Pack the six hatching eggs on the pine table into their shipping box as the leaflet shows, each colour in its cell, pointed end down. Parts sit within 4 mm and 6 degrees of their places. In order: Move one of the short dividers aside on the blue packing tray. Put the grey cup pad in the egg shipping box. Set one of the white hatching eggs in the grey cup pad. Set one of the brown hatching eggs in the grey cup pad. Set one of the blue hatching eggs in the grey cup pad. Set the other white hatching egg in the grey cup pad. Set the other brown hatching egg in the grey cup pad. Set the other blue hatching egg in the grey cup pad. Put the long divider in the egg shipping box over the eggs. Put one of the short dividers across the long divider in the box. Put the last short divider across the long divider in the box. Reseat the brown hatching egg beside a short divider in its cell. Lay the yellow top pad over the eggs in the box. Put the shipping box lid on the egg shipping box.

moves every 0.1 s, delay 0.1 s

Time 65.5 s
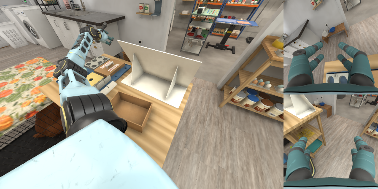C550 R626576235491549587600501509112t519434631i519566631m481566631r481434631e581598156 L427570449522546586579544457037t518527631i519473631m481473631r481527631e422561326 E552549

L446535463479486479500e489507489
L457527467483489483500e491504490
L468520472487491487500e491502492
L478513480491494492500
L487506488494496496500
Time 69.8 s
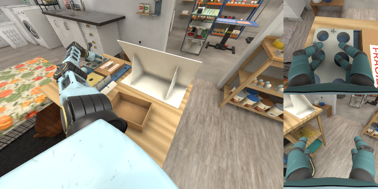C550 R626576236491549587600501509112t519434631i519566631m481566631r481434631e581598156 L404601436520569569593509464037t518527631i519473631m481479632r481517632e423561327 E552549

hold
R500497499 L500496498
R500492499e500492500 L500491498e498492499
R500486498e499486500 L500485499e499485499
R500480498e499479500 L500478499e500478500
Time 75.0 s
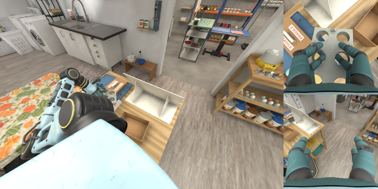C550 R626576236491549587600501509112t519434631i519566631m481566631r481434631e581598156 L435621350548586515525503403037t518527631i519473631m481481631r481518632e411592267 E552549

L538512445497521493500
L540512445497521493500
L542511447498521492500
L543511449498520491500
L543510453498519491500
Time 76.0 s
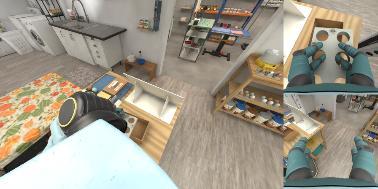C550 R626576236491549587600501509112t519434631i519566631m481566631r481434631e581598156 L470630307563575481472499404037t518527631i519473631m481481631r481518632e423593242 E552549

L508501493
hold
L501500499
hold
hold
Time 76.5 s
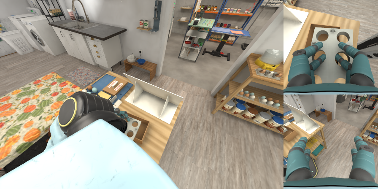C550 R626576236491549587600501509112t519434631i519566631m481566631r481434631e581598156 L473631304563575480470499404037t518527631i519473631m481481631r481518632e424593240 E552549

hold
hold
L499501501
hold
L499501501
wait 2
L508501503
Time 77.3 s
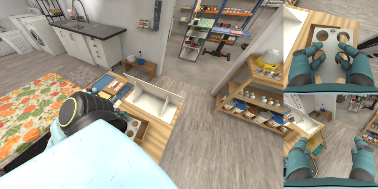C550 R626576236491549587600501509112t519434631i519566631m481566631r481434631e581598156 L473631304563575479470499404037t518527631i519473631m481481631r481518632e424593241 E552549

L519502507
L528504511500501501500
L531507512
L523510509
L513512505
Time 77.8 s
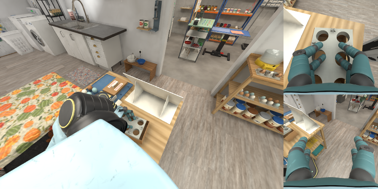C550 R626576236491549587600501509112t519434631i519566631m481566631r481434631e581598156 L484634308562575479469498405037t518527631i519473631m481480631r481518632e425598248 E552549

L505509502
L503505501501500499500
L500505500503500496500
L498509499505500493500
L497512498504500493500
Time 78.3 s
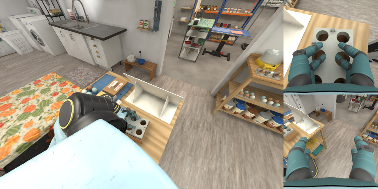C550 R626576236491549587600501509112t519434631i519566631m481566631r481434631e581598156 L485637309565573481469502405037t518527631i519473631m481480631r481518632e426599247 E552549

L497515499
L498522499
L499528500
L499531500
L499529500
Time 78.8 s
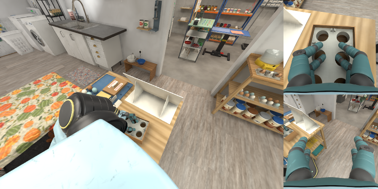C550 R626576236491549587600501509112t519434631i519566631m481566631r481434631e581598156 L485647309568571482469505405037t518527631i519473631m481481631r481518632e428600245 E552549

L499523500
L499517500
hold
L499504500
hold
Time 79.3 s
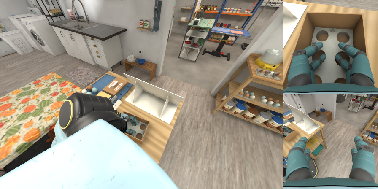C550 R626576236491549587600501509112t519434631i519566631m481566631r481434631e581598156 L485654309568571482469505405037t518527631i519473631m481481631r481518632e429601246 E552549

hold
Lm500494500r500506500
hold
hold
Lm500495500r500504500
Lm500498500r500501499
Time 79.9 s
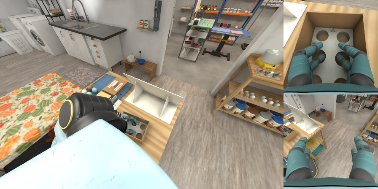C550 R626576236491549587600501509112t519434631i519566631m481566631r481434631e581598156 L485654309568571482469505405037t518527631i519473631m481474631r481525632e429601246 E552549

hold
Lm500501500
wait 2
L499490500
L499479501
L497465505
L494455510
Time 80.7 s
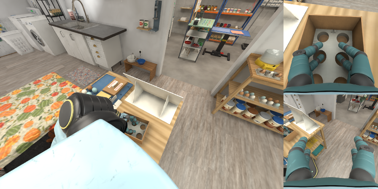C550 R626576236491549587600501509112t519434631i519566631m481566631r481434631e581598156 L485651309568571482470505405037t518527631i519473631m481474631r481524631e429600245 E552549

L486452519e489500516
L479456525
L476467528
L476478527
L480487521
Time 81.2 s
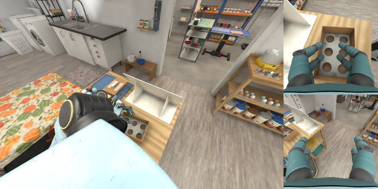C550 R626577236491549587600501509112t519434631i519566631m481566631r481434631e581598156 L478632318568571482469505405037t518527631i519473631m481474631r481524631e423600255 E552549

L485493515
hold
hold
L499499501
hold
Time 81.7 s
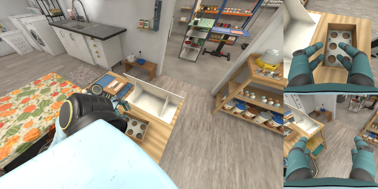C550 R626577236491549587600501509112t519434631i519566631m481566631r481434631e581598156 L473630323568571482469505405037t518527631i519473631m481474631r481524631e421600258 E552549

hold
hold
L499500499 B500500507
B500500519
B500500533
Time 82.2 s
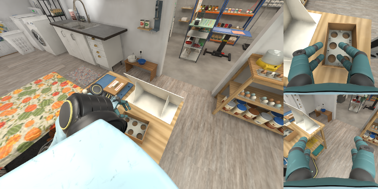C550 R626577236491549587600501509112t519434631i519566631m481566631r481434631e580598156 L473629323568571482469505405037t518527631i519473631m481474631r481524631e421600259 E552549

B500500546
B500500557
B500500564
B500500570
B500500573
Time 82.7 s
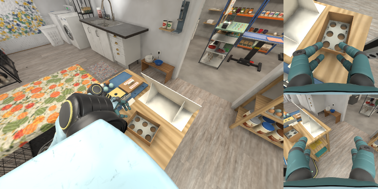C550 R626577236491549587600501509112t519434631i519566631m481566631r481434631e579598154 L473630323568571482469505405037t518527631i519473631m481474631r481524631e422600260 E552549

B500500574
B500500571
B500500566
B500500559
B500500549
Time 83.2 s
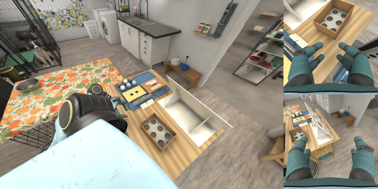C550 R626577236491549587600501509112t519434631i519566631m481566631r481434631e579598154 L473630323568571482469505405037t518527631i519473631m481474631r481524631e422600260 E552549

B500500537
B500500524
B500500511
hold
hold
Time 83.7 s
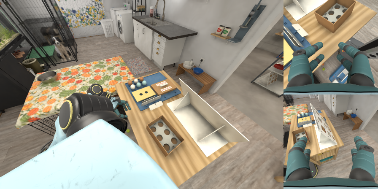C550 R626577236491549587600501509112t519434631i519566631m481566631r481434631e581598156 L473630323568571482469505405037t518527631i519473631m481474631r481524631e421600258 E552549

hold
hold
L500499507499497502500t500504500i500496500m500495500r500507500
L501499516498494504500t500513500i500488500m500487500r500515500
L503499529497490506500
L504498538497486508500m500491500
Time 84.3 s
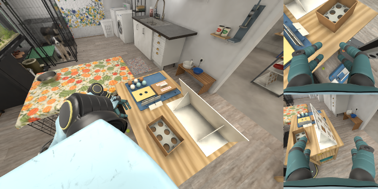C550 R626577236491549587600501509112t519434631i519566631m481566631r481434631e581598156 L474629326567573484473503404051t518534631i519467631m481467631r481533631e421601263 E552549

L505498545497483509500
L505498548497481509500
L506498550497480509500
L506498550497479509500
L506498550498479508500
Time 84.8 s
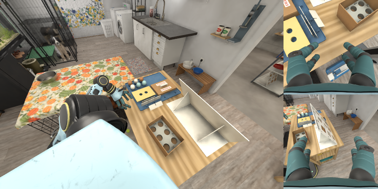C550 R626577236491549587600501509112t519434631i519566631m481566631r481434631e581598156 L476629344560580494496496400062t518539631i519462631m481461631r481539631e421602276 E552549

L505499550498478508500
L505499550499478507500
L505500550500478506500
L506500550500478505500
L506500550500478505500
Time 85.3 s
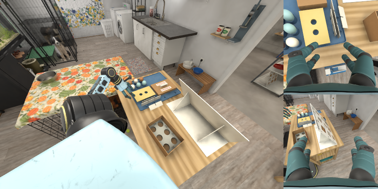C550 R626577236491549587600501509112t519434631i519566631m481566631r481434631e581598156 L479629369549587510532493405062t518539631i519462631m481461631r481539631e425602296 E552549

L506500550501478504500
L505501549502478504500
L506502549502477503500
L506502549503477502500
L506503549503477502500
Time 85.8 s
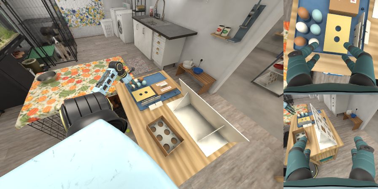C550 R626577236491549587600501509112t519434631i519566631m481566631r481434631e581598156 L481629389539589524558496419062t518539631i519462631m481461631r481539631e430599308 E552549

L506503549504478501500
L506504549504478500500
L506506549505478499500
L506506546505479499500
L505507542505481499500
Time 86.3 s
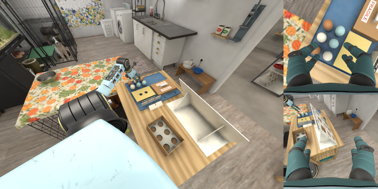C550 R626577236491549587600501509112t519434631i519566631m481566631r481434631e581598156 L483631412528588538582499443062t518539631i519462631m481461631r481539631e441596320 E552549

L505507535505484499500
L504507528504487499500
L503505520504490499500
L502504513503493499500
L501502506
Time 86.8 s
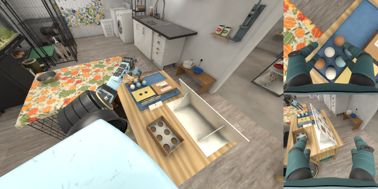C550 R626577235491549587600501509112t519434631i519566631m481566631r481434631e580598156 L485634428519585549593500464062t518539631i519462631m481461631r481539631e452592327 E552549

hold
hold
hold
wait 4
Lt500513500i500491500m500507500r500492500
Li500492500
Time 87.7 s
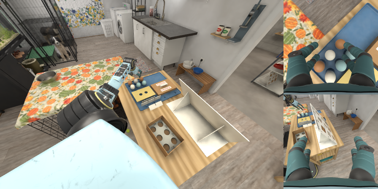C550 R626577235491549587600501509112t519434631i519566631m481566631r481434631e580598156 L485635429518584550594500467063t518540631i519461631m481461631r481539631e453592328 E552549

Lt500518497i500490499
Lt500518496i500490499m500503500r500497500
Lt500518494i500490498
Lt500514495i500490498
Lt500511496i500490497
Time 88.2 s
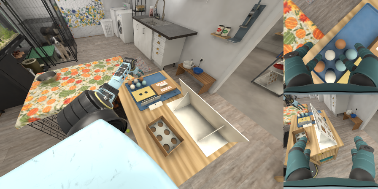C550 R626577235491549587600501509112t519434631i519566631m481566631r481434631e580598156 L485635429518584550594500467109t518570626i519445629m481468631r481531631e453592328 E552549

Lt500507498i500490497
Lt500506498i500491497
Lt500506497
Lt500506497i500495499
Lt500506497
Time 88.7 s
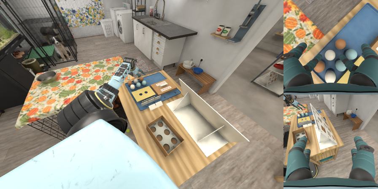C550 R626577235491549587600501509112t519434631i519566631m481566631r481434631e580598156 L485635429518584550594500467112t518581622i519434626m481468631r481531631e453592328 E552549

Lt500505498i500497500
Lt500504498i500497499
L498506498t500504497i500497499
L497514498t500505496i500497499
L497521498
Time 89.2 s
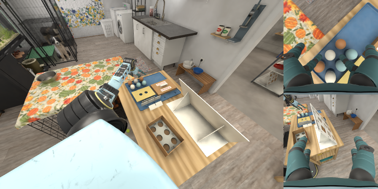C550 R626577235491549587600501509112t519434631i519566631m481566631r481434631e580598156 L485637429518584551594500467112t518589617i519429625m481468631r481531631e454592328 E552549

L498524498i500498500
L500522498501499500500t500502499i500498500
L500519499i500498500
L500514499i500497499
L500510499500500500500i500497499
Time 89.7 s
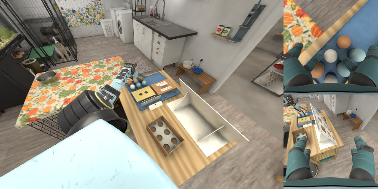C550 R626577235491549587600501509112t519434631i519566631m481566631r481434631e580598156 L484646429517584551595500467112t518592615i519426625m481468631r481531631e455594327 E552549

Li500497499
L499502498i500497499
Li500497499
Li500497499
Li500497499
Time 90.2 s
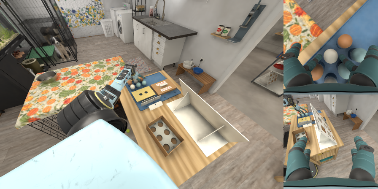C550 R626577235491549587600501509112t519434631i519566631m481566631r481434631e580598156 L484648429517584551594500467112t518592615i519421623m481468631r481531631e456594327 E552549

Li500497499m500506500r500494500
Li500497498
Li500497498m500506500r500494500
Li500497498m500504500
Lm500505500r500496500
Lm500506500r500494500
Li500498499m500507499r500493499
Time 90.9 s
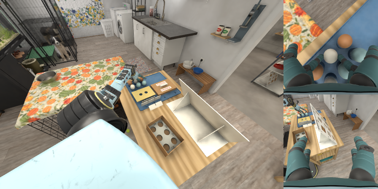C550 R626577236491549587600501509112t519434631i519566631m481566631r481434631e580598156 L484648429517584551594500467112t518592615i519415620m481474632r481526632e456594327 E552549

Lm500508499r500492499
Lm500509498r500491498
Li500498499
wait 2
L500498499
L500494499
L500486499
L499477498500501500500
L500468494499505503500
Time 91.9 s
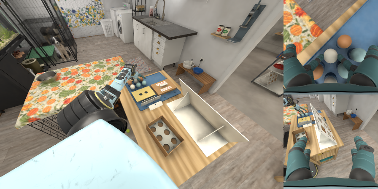C550 R626577235491549587600501509112t519434631i519566631m481566631r481434631e580598156 L485645429517584551594500467112t518592615i519413619m481474632r481526632e455594327 E552549

L501463488498509506500
L503466479497513509500e482495499
L505473470496517511500
L507480464496519512500
L509485461495520512500
